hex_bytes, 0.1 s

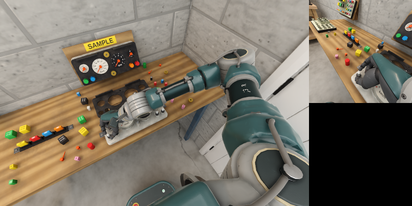R -194 543 217, -24 88 -40, -86 0 51, 10, tips 15 29 124, 15 65 125, 7 43 71, -10 41 62, -22 40 58. Base. Camera 599, 0 82 57, 100 0 0

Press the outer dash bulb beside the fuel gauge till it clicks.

800800800800800800E2F80080080080080080080080080080080080F800800800800800800
